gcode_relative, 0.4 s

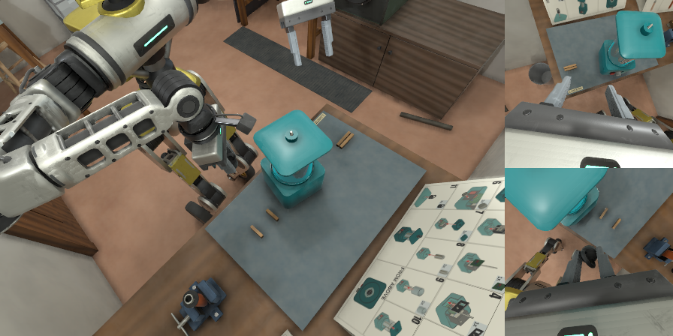R 387 -128 219, 12 10 -99, 62 -78 0, 28. L 413 182 270, 45 -36 -82, -62 -78 0, 65. Base. Camera 648 -292 707, -37 32 -87, 81 57 -14

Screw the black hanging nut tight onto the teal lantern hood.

T1 G91 G1 X36.2 Y51.4 Z61.4 A0.1 B0.0 C-6.5 S17.7
